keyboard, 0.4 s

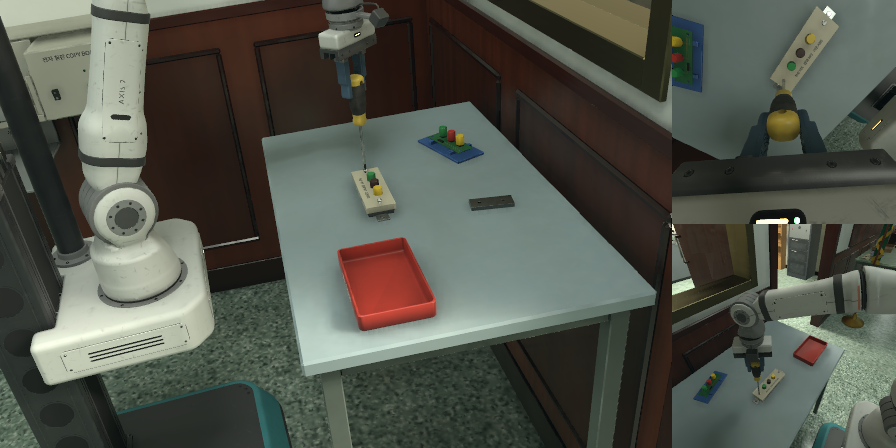R -19 449 1250, 1 100 0, -65 1 -76, 31. Base. Camera 1414, -6 51 86, 99 12 0

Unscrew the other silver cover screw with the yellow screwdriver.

> a1 r16 s3 k1 q47 x9
